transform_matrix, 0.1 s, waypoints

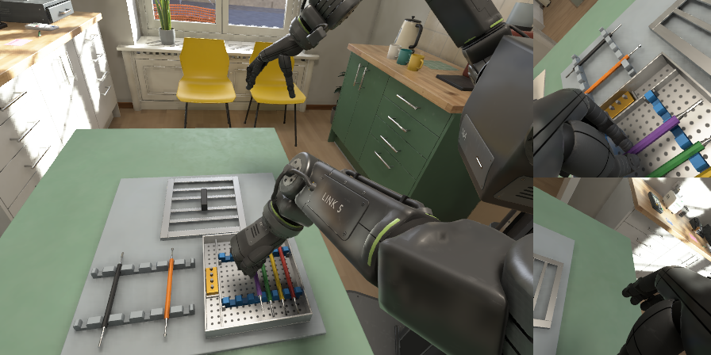R 545 -11 261, 0 0 -100, 100 0 0, 81, tips 13 -10 103, 18 89 104, 3 90 105, -11 90 102, -24 88 86. L 460 286 56, -14 -8 -99, -83 -54 16, 0, tips 13 -31 104, 14 -47 105, 5 -38 54, -8 -35 48, -18 -35 44. Base. Camera 383 572 481, 19 -77 -61, -94 -31 9
right matrix: 0.000 1.000 -0.002 0.545 1.000 0.000 -0.002 -0.011 -0.002 -0.002 -1.000 0.261; gripper: 0.081; thumb: 0.013 -0.010 0.103; index: 0.018 0.089 0.104; middle: 0.003 0.090 0.105; ring: -0.011 0.090 0.102; little: -0.024 0.088 0.086
left matrix: 0.546 -0.827 -0.135 0.460 -0.838 -0.540 -0.079 0.286 -0.008 0.156 -0.988 0.056; gripper: 0.000; thumb: 0.013 -0.031 0.104; index: 0.014 -0.047 0.105; middle: 0.005 -0.038 0.054; ring: -0.008 -0.035 0.048; little: -0.018 -0.035 0.044
base: 0.000 0.000 0.000

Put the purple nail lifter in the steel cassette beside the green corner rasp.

right matrix: 0.000 1.000 -0.001 0.545 1.000 0.000 -0.001 -0.011 -0.001 -0.001 -1.000 0.261
left matrix: 0.543 -0.829 -0.134 0.461 -0.839 -0.538 -0.078 0.286 -0.007 0.154 -0.988 0.044; thumb: 0.014 -0.036 0.103; index: 0.015 -0.041 0.103; ring: -0.008 -0.035 0.049; little: -0.017 -0.034 0.044
